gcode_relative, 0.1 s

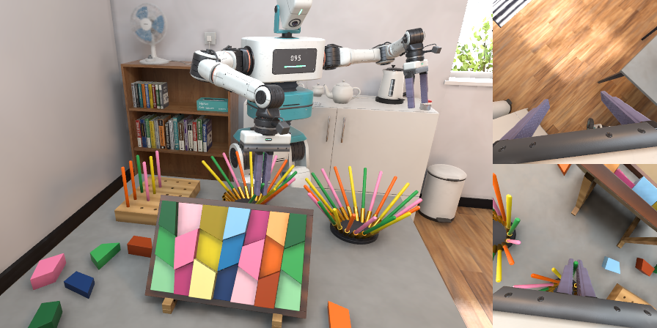R 604 -373 158, 7 -10 -99, -15 -98 9, 9. L 387 451 291, 24 9 -97, 34 -94 0, 128. Base. Camera 1362 -763 598, -84 38 -39, 41 91 1

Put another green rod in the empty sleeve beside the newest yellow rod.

T1 G91 G1 X-4.3 Y-0.2 Z-4.4 A0.0 B0.0 C0.0 S0.3
